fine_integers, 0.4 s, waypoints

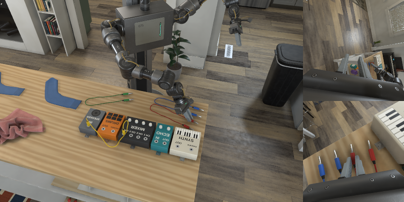R 745 -9 18, 47 31 -83, 55 -83 0, 12. L 485 468 250, 75 -19 -64, 30 -76 58, 28. Base. Camera 1459 -566 1058, -64 28 -71, 40 92 0
74495,-893,1816,-27332,-8196,-8343,1200,48478,46807,25043,23908,7424,10036,2845,0,0,0

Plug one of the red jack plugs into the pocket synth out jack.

72788,-3231,9931,-27819,-2862,-8277,30,48472,46795,25049,23910,7424,10037,2845,2,0,-3
